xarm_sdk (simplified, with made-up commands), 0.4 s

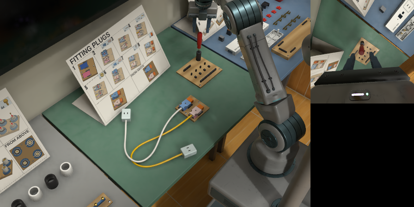R 573 -266 940, 0 0 -100, -80 -59 0, 44. Base. Camera -127 784 1932, 44 -48 -76, -75 -66 -2
arm.set_servo_cartesian([573.5, -265.6, 939.6, -179.7, 0.0, -53.5])
arm.set_gripper_position(337)
base.move(0.0, 0.0, 0.0)

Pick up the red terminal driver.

arm.set_servo_cartesian([575.9, -265.7, 918.5, -180.6, 0.7, -53.6])
